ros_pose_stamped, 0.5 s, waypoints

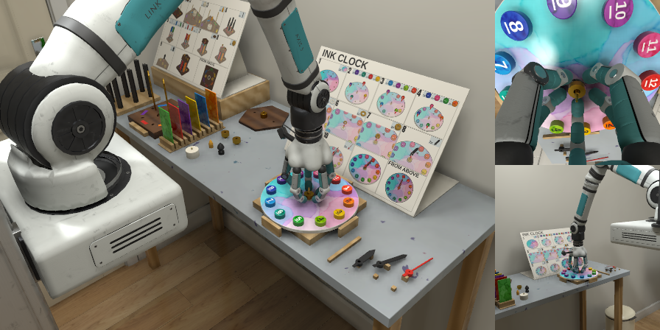R 561 61 42, 0 -1 -100, 50 -86 1, 31, tips 0 -23 146, 23 -7 146, 14 19 147, -14 19 146, -22 -7 146. Base. Camera -62 -584 721, 48 68 -55, 79 -61 -7
pose: {position: {x: 0.5613, y: 0.0611, z: 0.0421}, orientation: {x: 0.965, y: 0.261, z: -0.001, w: 0.003}}
gripper: {position: 0.0313}
thumb: {thumb_x: 0.0000, thumb_y: -0.0234, thumb_z: 0.1464}
index: {index_x: 0.0226, index_y: -0.0073, index_z: 0.1465}
middle: {middle_x: 0.0138, middle_y: 0.0194, middle_z: 0.1471}
ring: {ring_x: -0.0139, ring_y: 0.0193, ring_z: 0.1463}
little: {little_x: -0.0217, little_y: -0.0073, little_z: 0.1463}
base: {forward: 0.0000, left: 0.0000, turn_left: 0.000}

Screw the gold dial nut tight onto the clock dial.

pose: {position: {x: 0.5617, y: 0.0615, z: 0.0425}, orientation: {x: 0.708, y: 0.706, z: -0.003, w: 0.002}}
gripper: {position: 0.0315}
thumb: {thumb_x: 0.0000, thumb_y: -0.0235, thumb_z: 0.1463}
index: {index_x: 0.0226, index_y: -0.0074, index_z: 0.1459}
middle: {middle_x: 0.0136, middle_y: 0.0193, middle_z: 0.1472}
ring: {ring_x: -0.0144, ring_y: 0.0203, ring_z: 0.1458}
little: {little_x: -0.0217, little_y: -0.0073, little_z: 0.1457}
base: {forward: 0.0001, left: 0.0000, turn_left: 0.000}
